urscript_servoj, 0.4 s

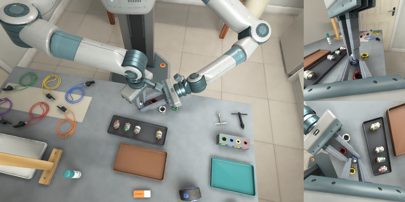R joints 95 2 -102 86 -84 79 -154, 577 104 48, 1 0 -100, 84 -55 1, 23. L joints 48 58 -73 111 122 -19 117, 575 112 17, 32 -89 -32, -94 -34 0, 34. Torso joints 604. Camera 886 186 703, -44 -4 -90, -7 100 -1
servoj([1.6626, 0.0318, -1.7779, 1.4988, -1.4739, 1.3746, -2.6828]) # right
rq_move(209) # right
servoj([0.8370, 1.0056, -1.2700, 1.9454, 2.1259, -0.3368, 2.0339]) # left
rq_move(187) # left
set_torso([0.604])

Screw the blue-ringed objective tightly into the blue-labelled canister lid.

servoj([1.6877, 0.0229, -1.8125, 1.4887, -1.4342, 1.3491, -1.8181]) # right
rq_move(213) # right
servoj([0.8403, 1.0065, -1.2726, 1.9466, 2.1239, -0.3371, 2.0381]) # left
rq_move(195) # left
